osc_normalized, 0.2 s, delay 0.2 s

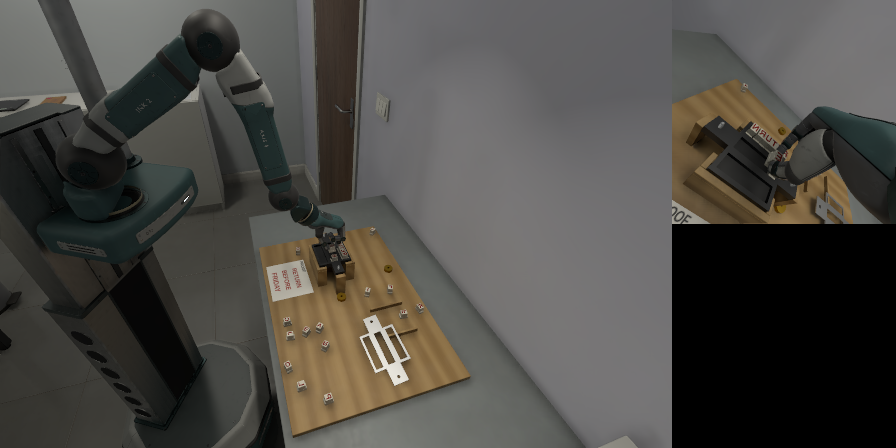R 501 234 135, 8 0 -100, 87 48 7, 6, tips 15 31 124, 16 60 125, 7 44 72. Base. Camera 667 -475 773, -17 77 -61, 98 22 1

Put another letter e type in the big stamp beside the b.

[-0.001, -0.001, -0.004, -0.006, -0.003, -0.004, 0.95, 0.000, 0.000, 0.000, 0.000, 0.000, 0.000, 0.000, 0.000, 0.000, 0.000, 0.000, 0.000]
